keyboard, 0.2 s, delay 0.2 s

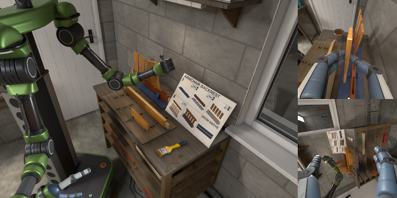R -246 683 398, 75 35 56, -32 93 -16, 126, tips 0 -75 146, 12 74 147, -12 74 147. L 53 633 1231, -51 55 66, 80 1 60, 3, tips 0 11 144, 12 -9 146, -12 -10 146. Base. Camera 901, 0 59 81, 100 0 0

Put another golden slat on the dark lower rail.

L> d7 f13 w14 i3 j3 x3
